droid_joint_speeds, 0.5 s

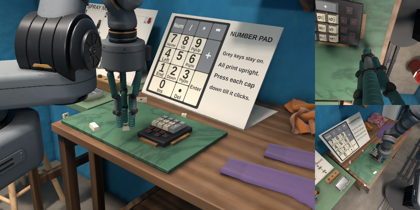R joints 47 -57 20 136 -7 28 56, 423 -69 843, 0 0 -100, -80 -60 -1, 18. Torso joints 702. Camera -237 -482 1197, 83 41 -37, 44 -90 1

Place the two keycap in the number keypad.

[0.15, -0.02, 0.04, -0.19, -0.07, 0.17, -1.86, 0.89, 0.000]
